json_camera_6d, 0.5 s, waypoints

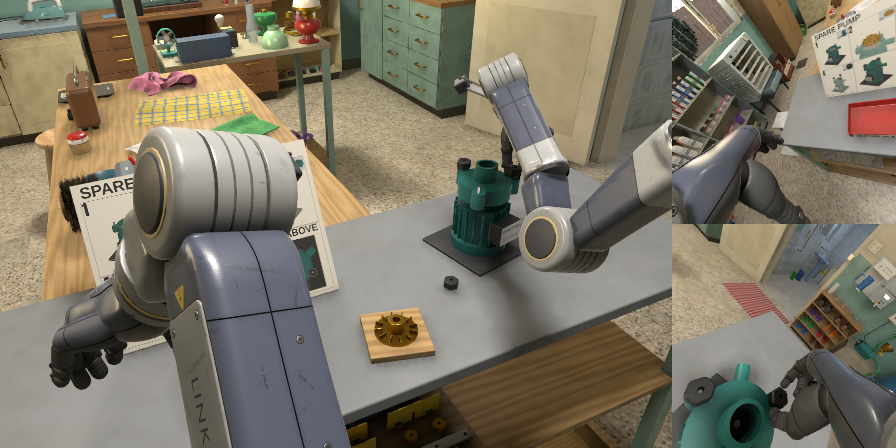R 361 -116 1065, 3 84 54, 75 -38 54, 17, tips 15 24 124, 15 70 125, 6 43 72, -10 41 63, -21 39 58. L -149 129 443, 5 85 53, 89 20 -40, 96, tips 15 12 123, 21 -106 124, 4 -106 125, -13 -107 122, -28 -104 102. Base. Camera 667, -4 -85 -53
{"right": {"position": [0.361, -0.116, 1.065], "rotation": [-0.657, -0.389, 0.646, 0.754, -0.377, 0.538], "gripper": 0.017, "thumb": [0.015, 0.024, 0.124], "index": [0.015, 0.070, 0.125], "middle": [0.006, 0.043, 0.072], "ring": [-0.010, 0.041, 0.063], "little": [-0.021, 0.039, 0.058]}, "left": {"position": [-0.149, 0.129, 0.443], "rotation": [0.446, -0.492, 0.748, 0.894, 0.202, -0.401], "gripper": 0.096, "thumb": [0.015, 0.012, 0.123], "index": [0.021, -0.106, 0.124], "middle": [0.004, -0.106, 0.125], "ring": [-0.013, -0.107, 0.122], "little": [-0.028, -0.104, 0.102]}, "base": [0.000, 0.000, 0.000]}

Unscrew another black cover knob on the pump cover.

{"right": {"position": [0.361, -0.114, 1.067], "rotation": [-0.013, -0.534, 0.845, 0.999, -0.046, -0.013], "gripper": 0.009, "thumb": [0.016, 0.032, 0.123], "index": [0.016, 0.063, 0.124], "middle": [0.006, 0.044, 0.073], "ring": [-0.010, 0.041, 0.065], "little": [-0.021, 0.039, 0.059]}, "left": {"position": [-0.148, 0.129, 0.443], "rotation": [0.449, -0.491, 0.747, 0.892, 0.203, -0.403], "gripper": 0.096, "thumb": [0.015, 0.012, 0.123], "index": [0.021, -0.106, 0.124], "middle": [0.004, -0.106, 0.125], "ring": [-0.013, -0.107, 0.122], "little": [-0.028, -0.104, 0.102]}, "base": [0.000, 0.000, 0.000]}
